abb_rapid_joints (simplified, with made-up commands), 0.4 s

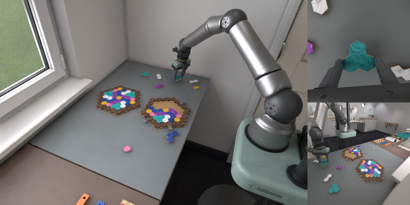R joints 45 55 6 77 -6 41 -5, 537 -426 57, 11 -7 -99, -53 -85 0, 59. Torso joints 529. Base. Camera 241 709 748, 30 -73 -62, -92 -40 3
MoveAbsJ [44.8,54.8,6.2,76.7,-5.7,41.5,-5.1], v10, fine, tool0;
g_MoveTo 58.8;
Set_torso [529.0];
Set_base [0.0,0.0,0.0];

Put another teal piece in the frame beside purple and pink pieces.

MoveAbsJ [31.2,45.8,-4.8,96.2,0.7,32.1,25.6], v300, fine, tool0;
g_MoveTo 50.3;
Set_base [-0.2,0.0,0.0];
